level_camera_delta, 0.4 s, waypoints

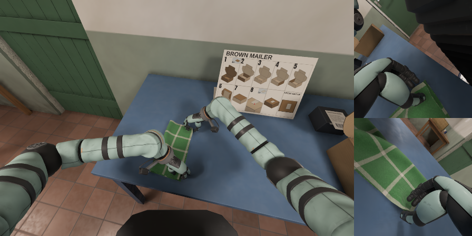R 73 586 411, 0 100 0, -95 0 30, 20, tips 13 23 104, 18 56 105, 3 55 105. L 6 587 193, 0 100 0, -95 0 30, 20, tips 13 -23 104, 18 -56 106, 4 -55 105. Base. Head 0 46. Camera 607, 0 77 63, 100 0 0

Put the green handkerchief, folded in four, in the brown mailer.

R514486497500501500501t500500500i500500500m500500501 L512486495500499500500t500500500i500500500 B500500500 E500501
